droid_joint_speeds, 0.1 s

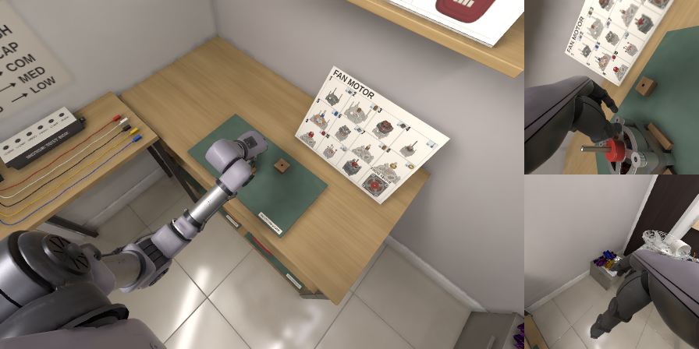R joints -3 7 135 -21 -100 67, 403 -362 246, 31 13 -94, 38 -92 0, 96, tips 15 -12 123, 26 105 124, 5 106 125, -16 106 122, -40 102 103. L joints 0 12 105 1 -57 -14, 515 370 114, 20 32 -93, -97 22 -13, 9, tips 15 -29 124, 22 -64 126, 5 -44 70, -12 -42 62, -27 -38 57. Torso joints 480. Base. Head 43 63. Camera 206 43 833, 33 31 -89, 68 -73 0

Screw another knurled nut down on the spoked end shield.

[0.00, 0.00, 0.00, 0.00, 0.00, 0.00, 0.00, 0.000, 0.000, 0.000, 0.000, 0.000, 0.000, 0.000, 0.000, 0.000, 0.000, 0.000, 0.000, 0.000, 0.000, 0.000, 0.00, 0.00, 0.00, 0.00, 0.00, 0.00, 0.89, 0.000, 0.000, 0.000, 0.000, 0.000, 0.000, 0.000, 0.000, 0.000, 0.001, 0.003, 0.020, 0.003, -0.001, 0.012, 0.000, 0.000, 0.000, 0.00, 0.00, 0.00]
